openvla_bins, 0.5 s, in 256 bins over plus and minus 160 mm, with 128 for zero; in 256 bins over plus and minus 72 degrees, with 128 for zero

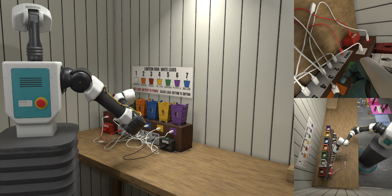R -92 148 1708, 51 71 48, -76 11 64, 12, tips 16 28 124, 15 67 126, 7 44 67, -10 41 60, -22 40 54. Base. Camera 530, 0 -99 -14

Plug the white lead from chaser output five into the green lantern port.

69 107 106 127 131 135 31 128 128 128 128 128 128 128 128 129 128 128 128 127 128 129 128 128 128
